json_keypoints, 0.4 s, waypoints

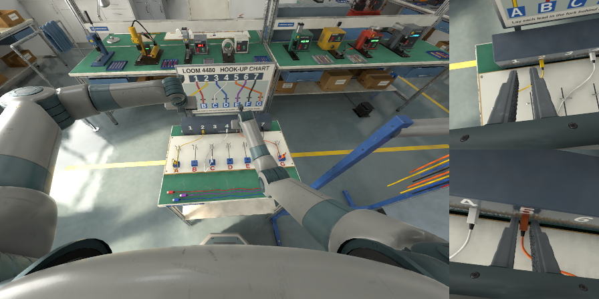R 812 -97 856, 50 3 -87, 7 -100 0, 19. L 733 190 1061, 50 3 -87, 7 -100 0, 19. Base. Head 0 54. Camera 130 1 1594, 58 0 -82, 0 -100 0
{"right": {"points": [751.9, -101.3, 959.8, 810.5, -77.8, 855.9, 813.3, -116.6, 856.0]}, "left": {"points": [672.8, 185.9, 1164.8, 734.0, 170.3, 1060.9, 731.4, 209.1, 1060.8]}, "base": [0.0, 0.0, 0.000], "head": [-0.001, 0.950]}

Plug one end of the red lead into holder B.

{"right": {"points": [724.8, -94.6, 1013.3, 782.8, -68.7, 909.7, 786.9, -107.3, 909.6]}, "left": {"points": [673.0, 185.9, 1164.6, 734.1, 170.3, 1060.7, 731.5, 209.1, 1060.7]}, "base": [-0.1, 0.0, 0.000], "head": [-0.002, 0.950]}
